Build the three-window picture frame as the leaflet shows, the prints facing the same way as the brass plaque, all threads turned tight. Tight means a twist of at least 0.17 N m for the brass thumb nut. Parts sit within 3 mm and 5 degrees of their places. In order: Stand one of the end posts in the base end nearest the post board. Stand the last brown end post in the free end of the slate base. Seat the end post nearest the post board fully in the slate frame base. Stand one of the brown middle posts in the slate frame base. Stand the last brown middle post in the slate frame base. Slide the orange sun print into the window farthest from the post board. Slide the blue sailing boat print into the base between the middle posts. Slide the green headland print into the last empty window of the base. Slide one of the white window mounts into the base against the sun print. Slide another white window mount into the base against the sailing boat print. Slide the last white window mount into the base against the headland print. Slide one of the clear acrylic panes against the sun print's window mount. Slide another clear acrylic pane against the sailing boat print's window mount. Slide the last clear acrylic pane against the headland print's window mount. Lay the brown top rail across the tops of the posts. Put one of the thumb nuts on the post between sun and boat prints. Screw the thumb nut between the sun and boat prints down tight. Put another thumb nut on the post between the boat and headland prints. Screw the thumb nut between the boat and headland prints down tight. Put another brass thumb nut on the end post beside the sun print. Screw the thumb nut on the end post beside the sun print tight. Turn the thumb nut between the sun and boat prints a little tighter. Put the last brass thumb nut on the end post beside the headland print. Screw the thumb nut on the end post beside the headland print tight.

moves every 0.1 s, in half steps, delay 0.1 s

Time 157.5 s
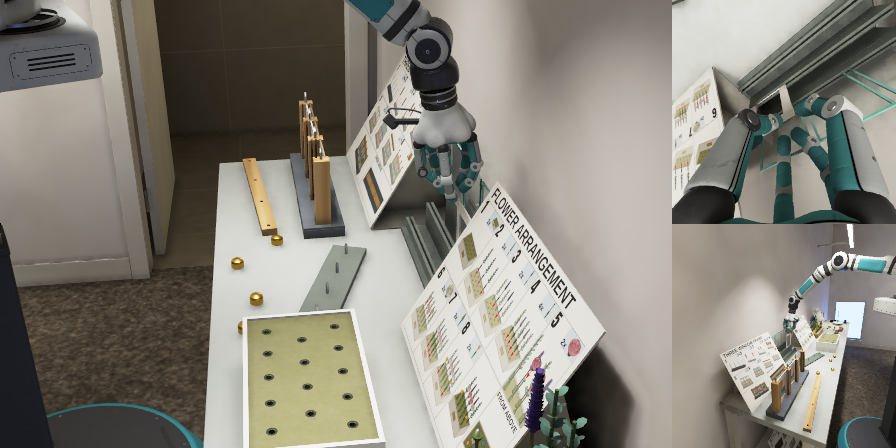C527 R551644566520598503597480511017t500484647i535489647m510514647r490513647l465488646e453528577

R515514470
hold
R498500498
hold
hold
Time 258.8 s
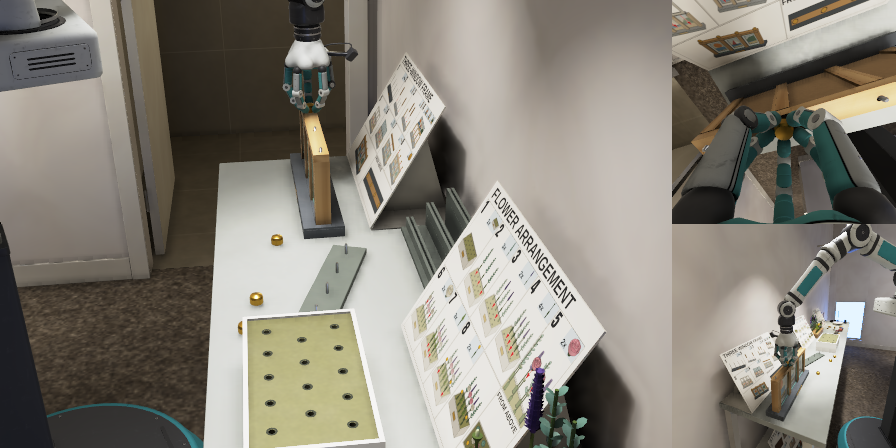C527 R483647691500600500406500467022t500481647i517494648m512515647r489516647l481494647e428512642

R498498498500590502500t500505497i491504495m494493496r505493495l507502496
R498498498500602500500t500509494i485506492m490488492r508488491l512504492
R498498498500606500500t500511494i483507491m489486491r509486491l515505492
R498496498500608500500i484506491m490487491l514504492
R500496498502608500500r509487492
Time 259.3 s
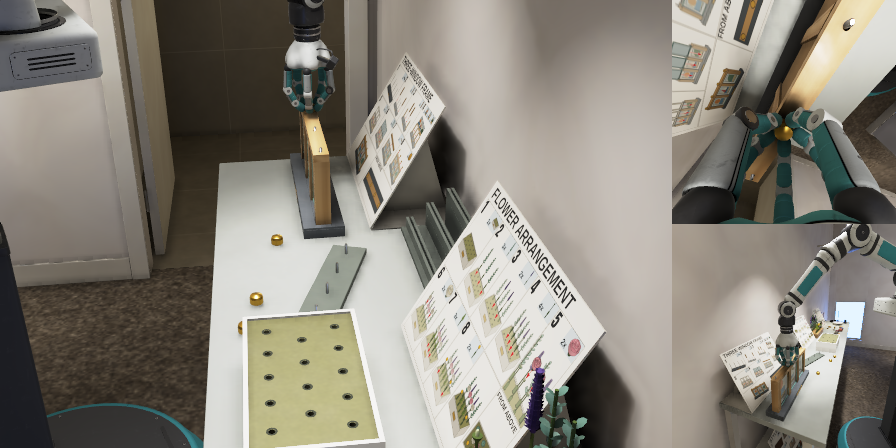C527 R483647691500600500414500551019t500482646i516494647m511514646r489515646l482495646e428513642

R500496498500608500500i485506491
R500496498500608500500
R500496498500608498500
R500496498500608498500
R500496498500608500500
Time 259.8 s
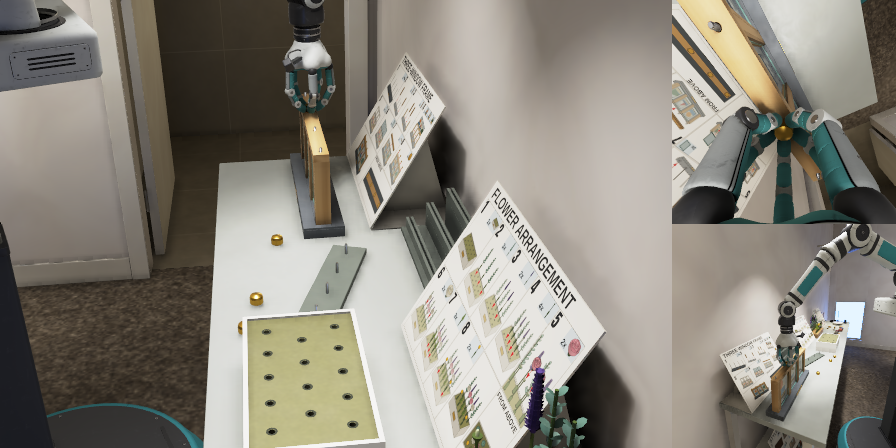C527 R482647691500600500497500600019t500482646i516494647m511514646r489515646l482495646e428512642

R501496496502608500500
R501496496502610500500i485507491l515503492
R501496496500610500500
R501496496500608500500
R501496496500608500500
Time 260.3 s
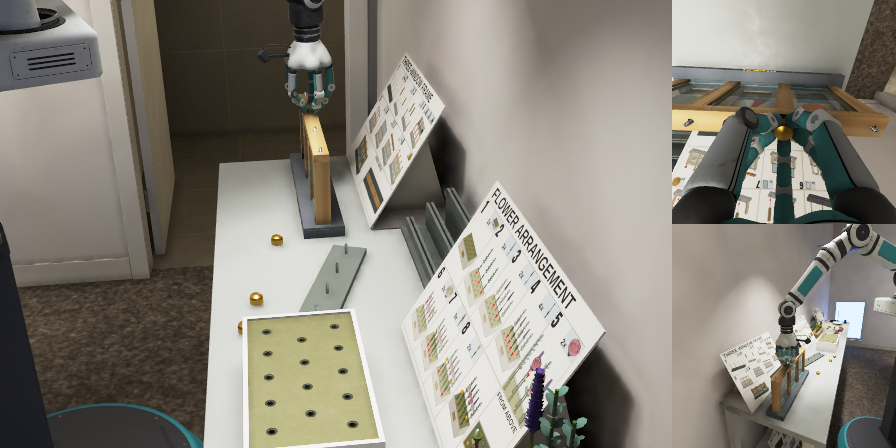C527 R483647691500600500583500556019t500482646i516494647m511514646r490514646l483495646e428513642

R501496496500608500500
R499496496500608500500
R499496496500608500500
R499496496500608500500
R499496496500608500500
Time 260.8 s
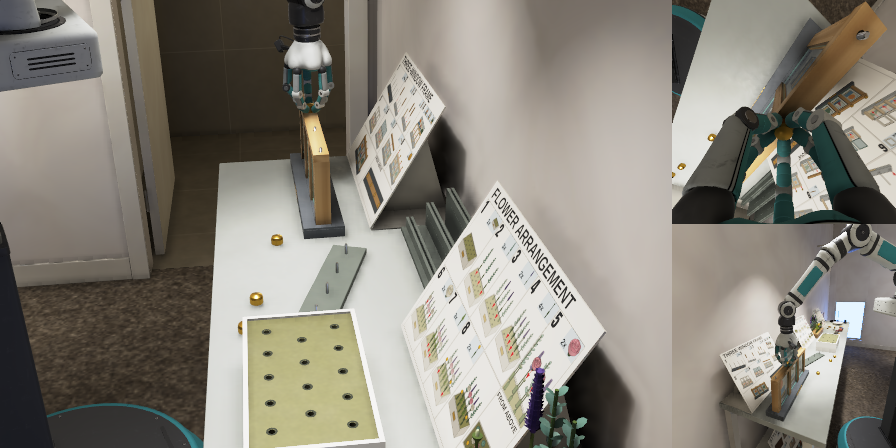C527 R483647691500600500592500461019t500482646i516494647m511514646r489514646l483495646e428513642

R499496496500608500500
R499496496500608500500
R499496496500608500500
R499496496500608500500
R498496498500608498500
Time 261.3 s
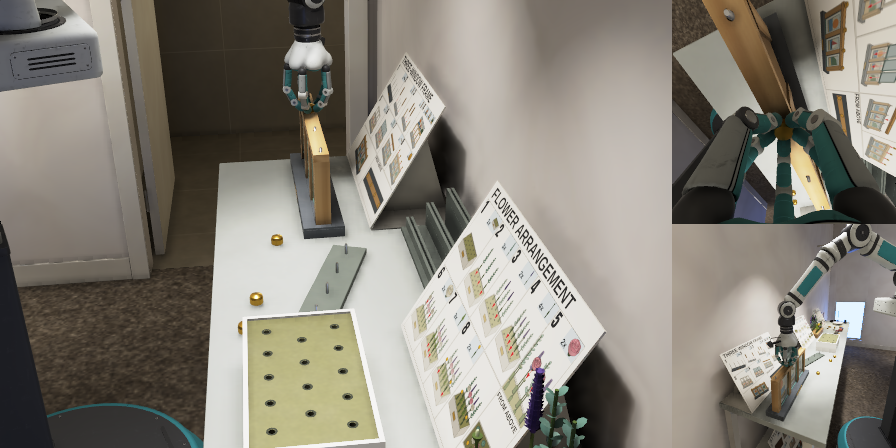C527 R483647691500600500518500402019t500482646i516494647m511514646r489514646l483495646e428513642

R498496498500608498500
R498496498502592500500
R498496498502564500500i485507491m490489492l515502492
R498496498500534500500
R498496498500512500500
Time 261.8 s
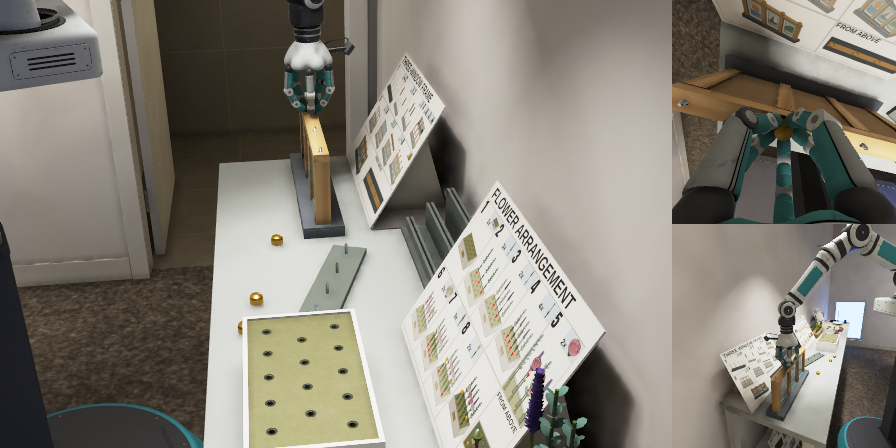C527 R483647691500600500443500418019t500482646i516495647m510514646r489514646l483494646e428513642

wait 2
R498496498500500500500
Ri486506492m491488493r510488492l514503493
Rt500505498i493503497m496494497r505494497l507502497
R498496498500496500500t500499500i499500500m499500500r500499500l501500500
R498496498500488500500i501500500m500501500r499500500l499500500
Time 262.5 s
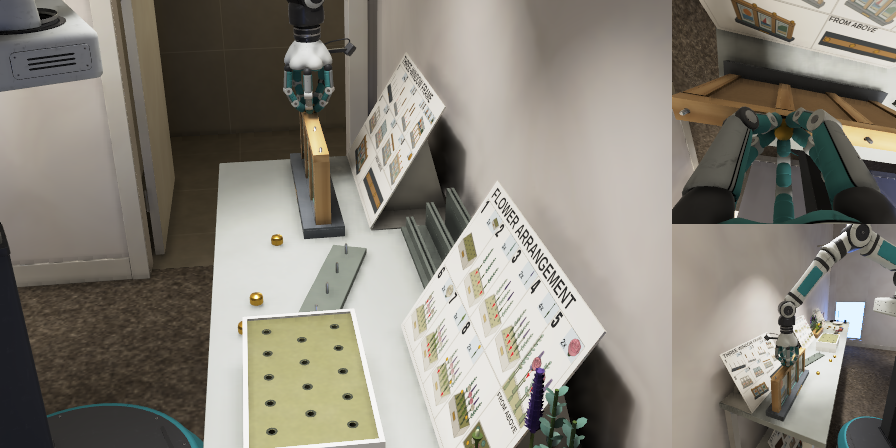C527 R483647691500600500443500418022t500481647i517494648m511515647r488515647l482494647e428513642

R498496498500476500500r500501499
R498498498500458500500t500500499i500500499m500500499r500501499l499500499
R498498498500436500500t500499499i501499499m501501499r500501499l499500499
R501498496502416500500t500497500i502498499m502502499r498503500l497499500
R501498496502402500500t500497500i502498499m503502499
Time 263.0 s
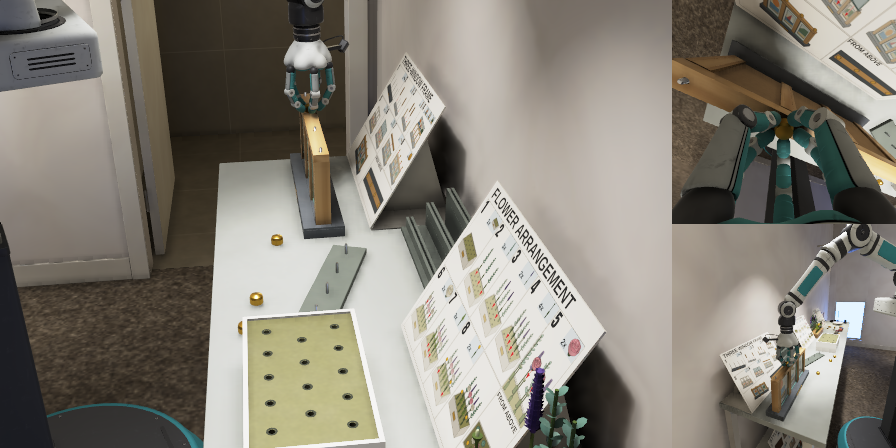C527 R483647691500600500494500400027t500478646i520493647m512517646r487517646l479493646e428512642

R499498496500394500500i502499500m502502500r499502500l499500500
R498498498500392500500i502500500
R498498498500392500500
R498498498500392500500i501500500l499500500
R498498498500392500500
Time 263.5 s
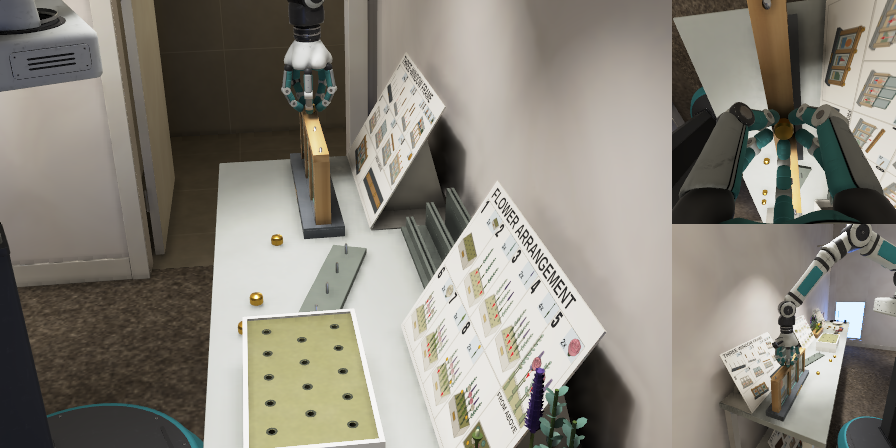C527 R483647691500600500575500433030t500477646i522493647m514519646r486518646l479493646e428513642

R500496498500392500500
R501496496500392500500
R499498496500392500500
R498498498500392500500
R498498498500392500500
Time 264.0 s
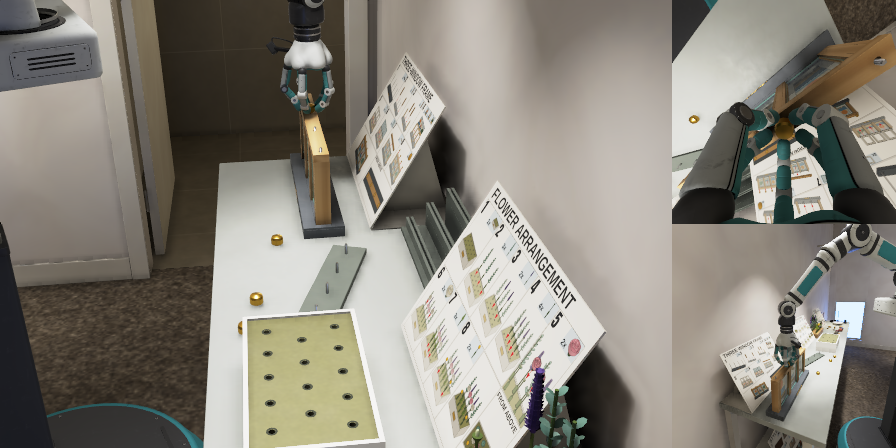C527 R483647691500600500596500527030t500477646i522493647m514519646r486518646l478493646e428513642

R498498498500392500500
R498498498500392500500
R500498498500392500500
R500498498500392500500
R499498496500392500500
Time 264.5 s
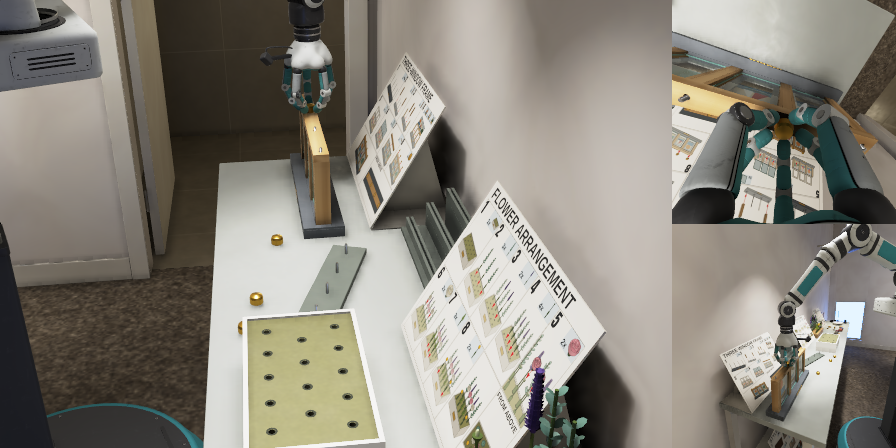C527 R483647691500600500530500596030t500477646i522493647m514519646r486518646l478493646e428513642

R498496498500392500500
R498496498500392500500
R498498498500392500500
R498498498500392500500
R500498498500392500500
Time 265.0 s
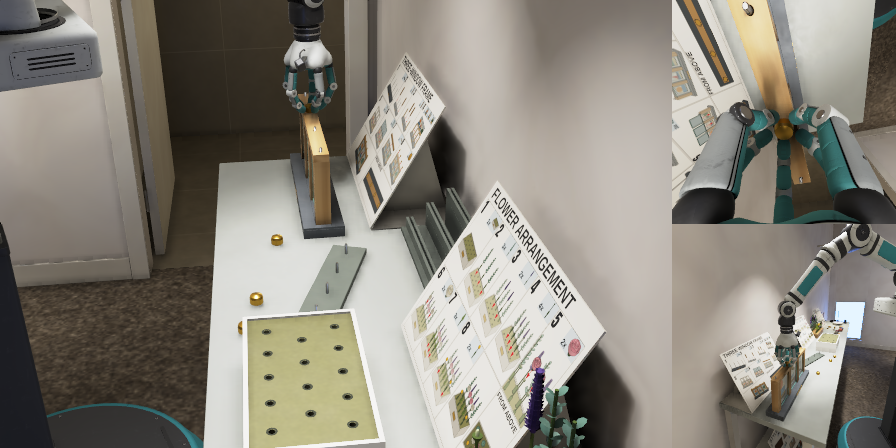C527 R483647691500600500436500577030t500477646i522493647m514519646r486518646l478493646e428513642

R500498498500392500500
R499498496502392500500
R499498496502392500500
R499496496500392498500
R498498498500400498500
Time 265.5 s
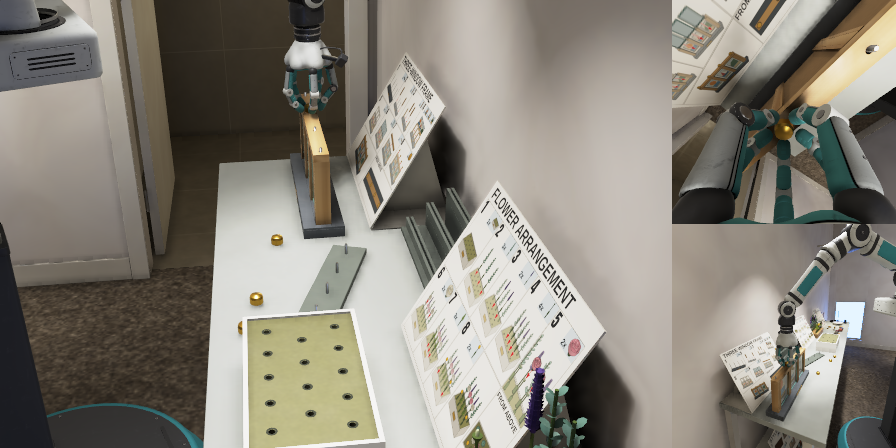C527 R483647691501600500402501478030t500477646i522493647m514519646r486518646l478493646e428512642

R498498498500426500500
R498498498500456500500
R500498498500480500500
hold
R499498496
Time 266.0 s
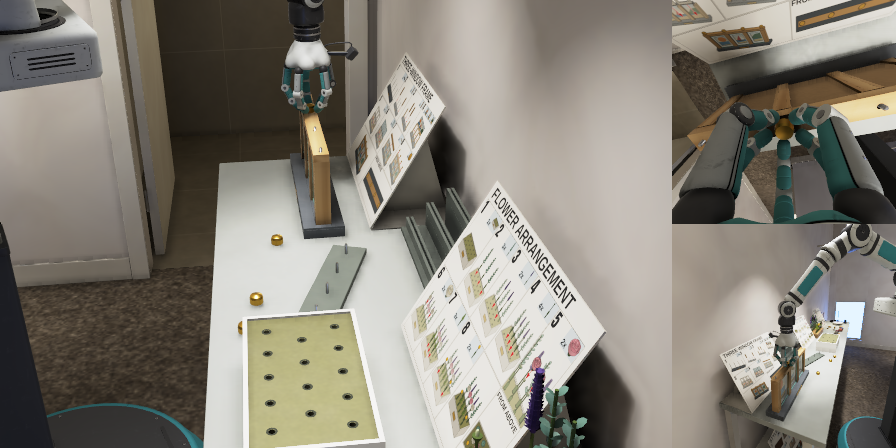C527 R483647691500600500413500451030t500477646i522493647m514519646r486518646l478493646e428513642

hold
Rt500502500i498501500m499499500r501499500l501500500
R498498498500504500500t500504500i495501500m498497500r503497500l504501500
R498498498500508500500t500504500m498496500
R498498498500518500500t500504500i495502500m497496500r503496500l504501500
R498498498500534500500t500499500i495502500m497496500r503496500l504501500
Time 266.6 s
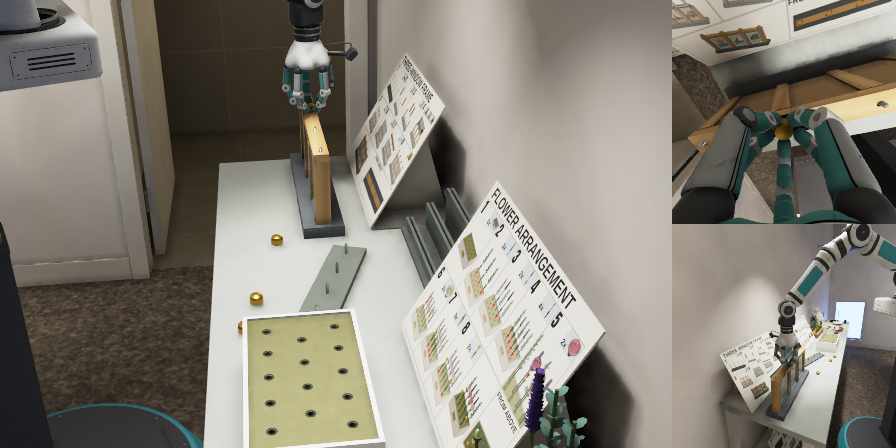C527 R483647691500600500410500457023t500481647i518494647m512516647r489516647l481494646e428512642

R498498498500556500500t500501500i498501499m499499500r501498500l501500500
R500498498500576500500t500507496i490503494m495493495r505492494l508503495
R500498498502594500500t500513493i483506489m490487490r509486490l516505490
R500498498502604500500t500515491i479508486m487484487r512482486l520506487
R500496498500608500500t500514493r511483488l519505489
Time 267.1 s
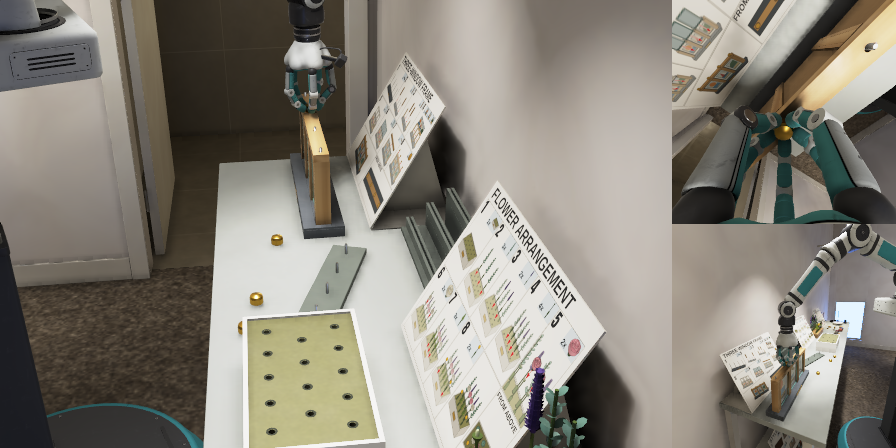C527 R483647691500600500407500538019t500482645i516494646m511514646r490515646l483495645e428513642

R500496498500608500500l519504489
R500496498500608500500
R500496498500608500500
R500496498500608500500
R500496498500608500500
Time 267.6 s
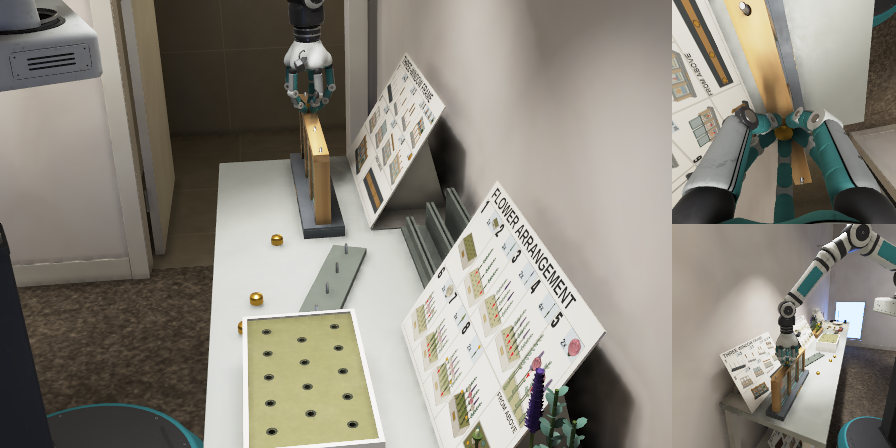C527 R483647691500600500482500598019t500482646i516494646m511514646r490515646l483495645e428513642

R500496498500608500500
R501496496500608500500
R501496496500604500500m487485489r510482488l519503489
R501494496502588500500
R501494496502574500500
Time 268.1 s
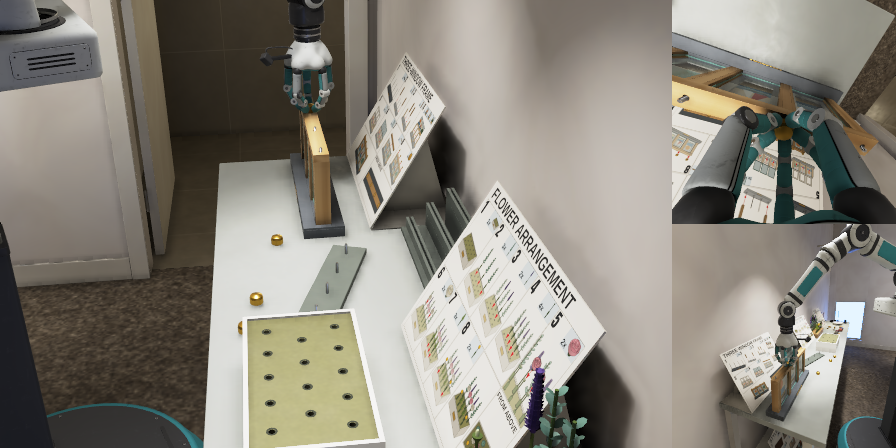C527 R483647691500600500561500580019t500482646i516494646m511514646r490515646l483495645e428513642

R501496496500568500500
R499496496500568500500
R499496496500568500500
R499496496500568500500
R499496496500566500500
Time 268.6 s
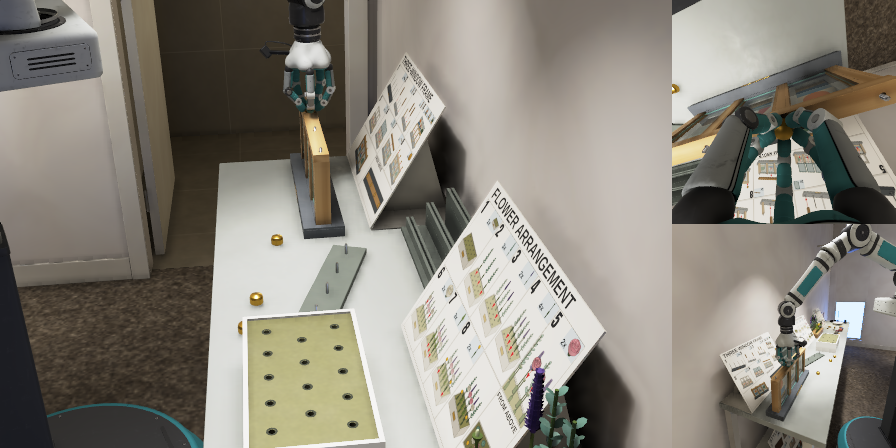C527 R483647691500600500596500528019t500482646i516494646m510514646r490514646l483495645e428513642

R499496496500566500500
R499496496500568500500
R499496496500568500500
R499496496500568500500
R499496496500566500500
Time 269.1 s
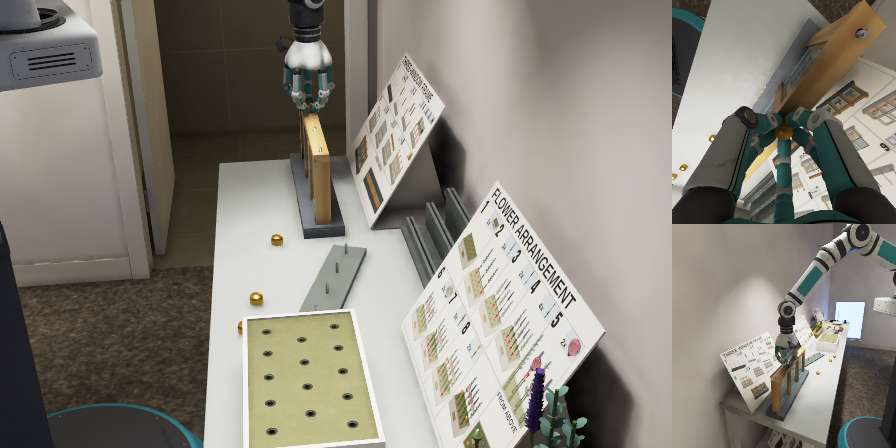C527 R483647691500600500594500467019t500482646i516494646m510514646r490514646l483495645e428513642

R499496496500566500500
R499496496500566500500t500514492l519502490
R498496498500560500500
R498494498500548498500
R498496498500528498500
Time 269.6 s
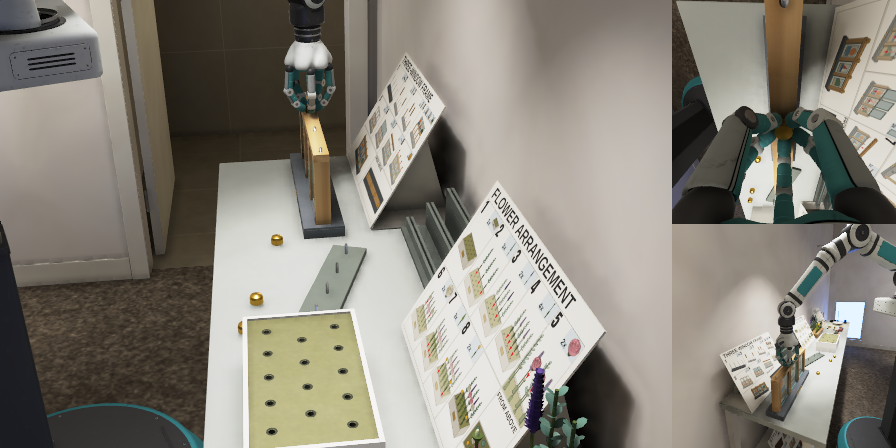C527 R483647691500600500561500421019t500482646i516494646m510514646r490514646l483494646e428513642

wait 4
R498494498
hold
Ri481509487m488486489r509482489l519502489
hold
hold
R498494498502528500500
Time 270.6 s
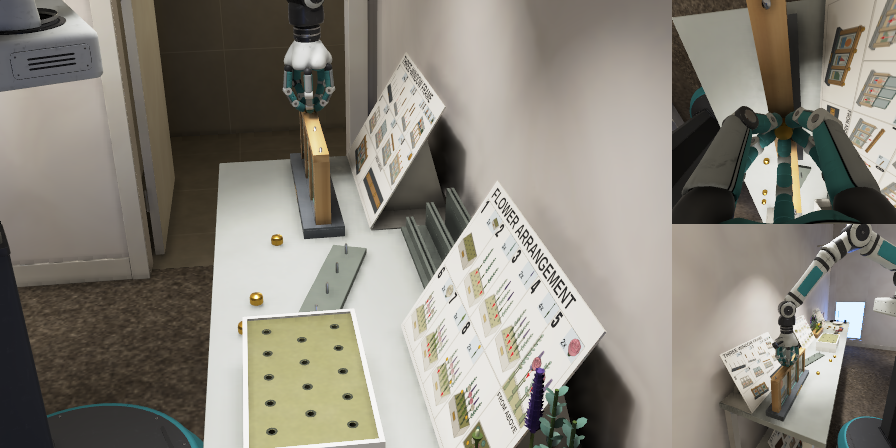C527 R483647691500600500558500419019t500482646i516494646m511514646r490515646l483494646e428512642

R498494498502556500500
R498494498500568500500
R498494498500566500500
R498494498500552500500
R498494498500534500500i481510487m486487488r507481488
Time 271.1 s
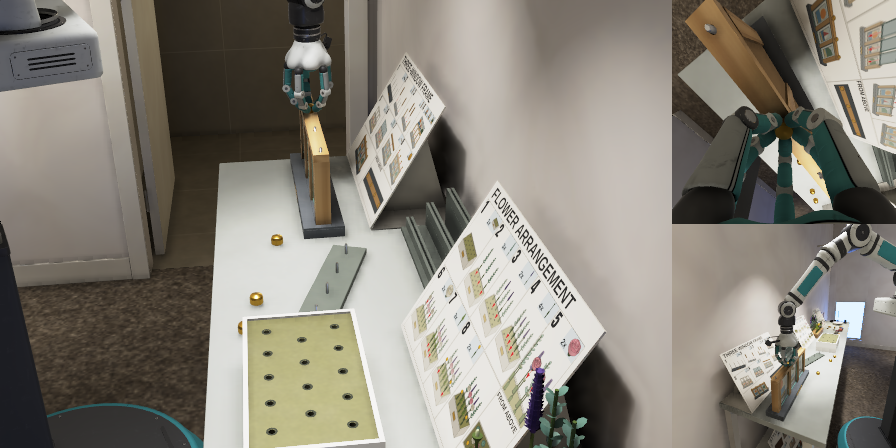C527 R483647691500600500509500400019t500483646i516493646m512513646r491515646l484495645e428512642

R498496498500518500500
hold
hold
R498494498500528500500i481512487m485488489r506480488l518500490
R498494498500556500500
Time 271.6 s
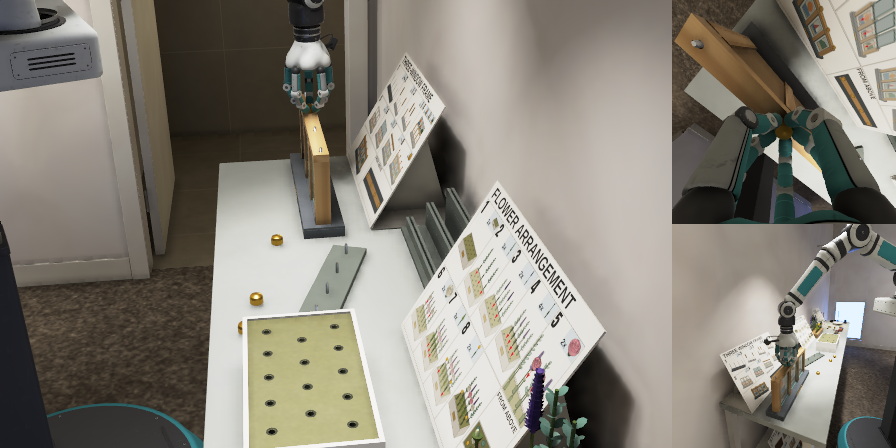C527 R483647691500600500497500400019t500483646i516493646m512513646r491515646l484495645e428513642

R498496498500568500500
R498496498500564498500
R499498496500542500500i483513488m484488489r506479488
Rl517503490
Rl514506491
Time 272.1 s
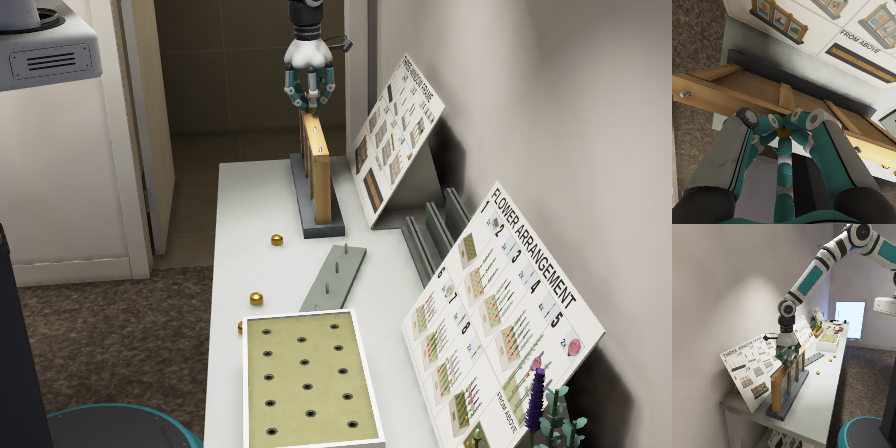C527 R483646691500600500456500410016t500485645i514495645m511512645r491515646l486493644e428512642

hold
R498498498
Ri485512489m485489490r506479487
hold
Ri485511489m485489489l514507491
R498498498
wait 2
Rt500505497i487503492m493489492r510488491l512506492
Rt500499500i493500496m497494497r507494495l507504496
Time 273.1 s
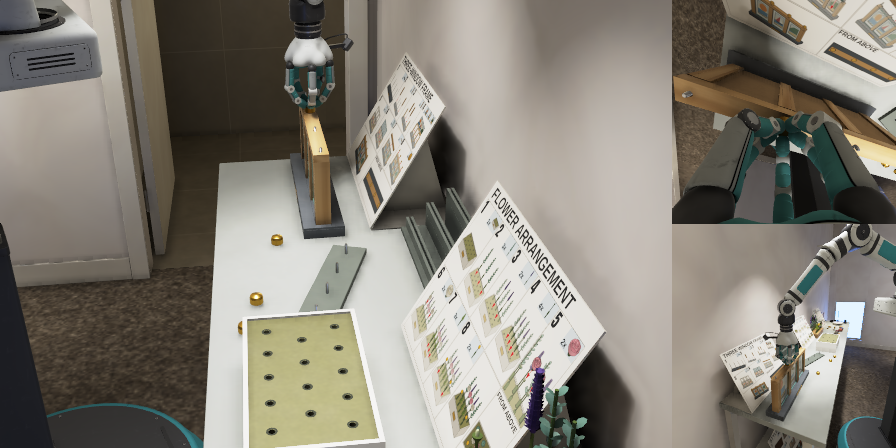C527 R483645691500600500456500410011t500489642i512498644m507512644r489512645l486493644e428512642

Rt500497501i497500498m499497498r505497497l503503498
R496506497t500494503i500499500m501500500r502500499l500502500
R496508497500498500500t500489503i507496501m505506501r497506501l493500501
Rt500487503i512495502m507510502r494509502l489498502
Rt500490502i513494503m508510503r493510503l488498503
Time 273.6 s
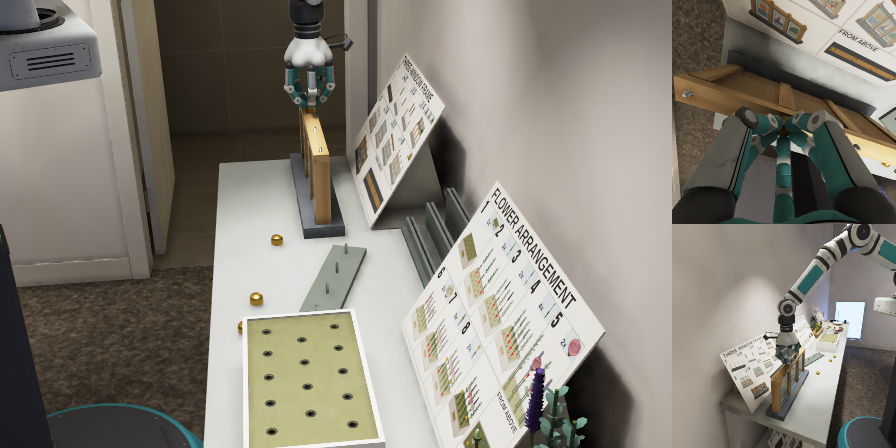C527 R483646691500600500456500410020t500480645i515496644m510514644r489514645l483494645e428512642

Ri510496503l493498502
Ri504499501m502503501r498503500
Ri501500500m500501501
Ri499500500
R501500496i499500500
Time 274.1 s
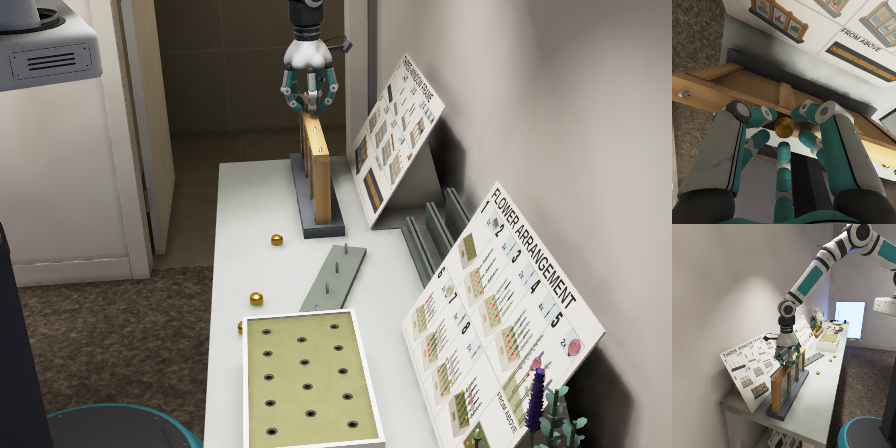C527 R483646691500600500457500410039t500473647i526491647m516522647r484522646l474492647e428512642

hold
hold
hold
R498484498
R497470493502498500500
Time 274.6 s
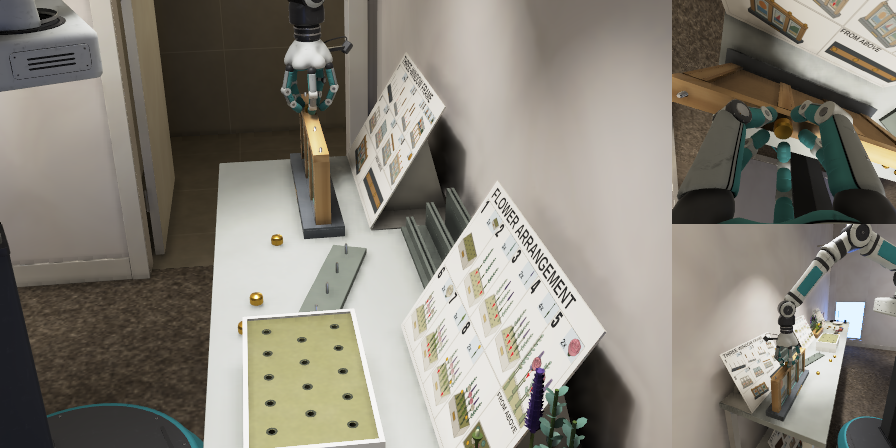C527 R483646691500600500457500410039t500473647i526492647m516522647r484522646l474492647e428512642

R495460473502492500500
R491460448500484500500
R485476420500470500500
R483498400500458500500
R480512391500454500500
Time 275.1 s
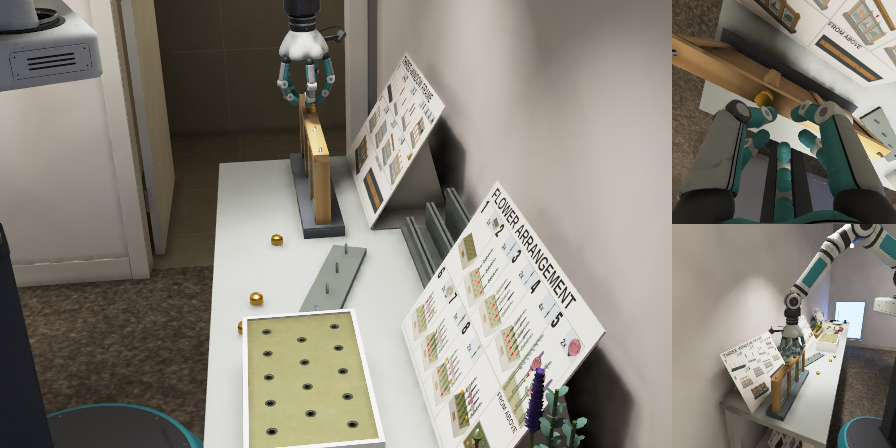C527 R480639675500600501477501403039t500473647i526492647m516522647r484522646l474492647e426500634

R480516391500456500500
R480518391498458500500
R480520391498462500500
R482520393500464500500
R482522393500464500500
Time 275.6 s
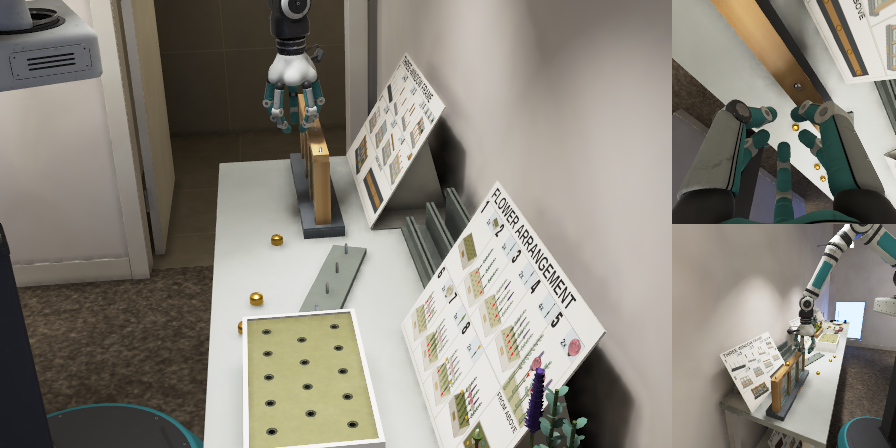C527 R475645647500600501514501401039t500473647i526492647m516522647r484522646l474492647e429495622

R480522391500464500500
R480520391498464500500
R480520393498466500500
R480522393500466500500
R480522393500464500500
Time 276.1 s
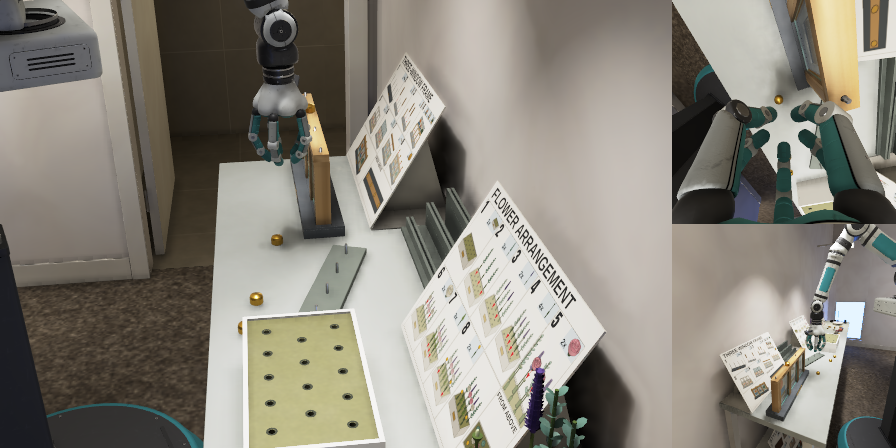C527 R471651618500600501545501411039t500473647i526492647m516522647r484522646l474492647e434494607

R480520393498464500500
R482520393498464500500
R480522393500464500500
R480526393500462500500
R479530395498456500500
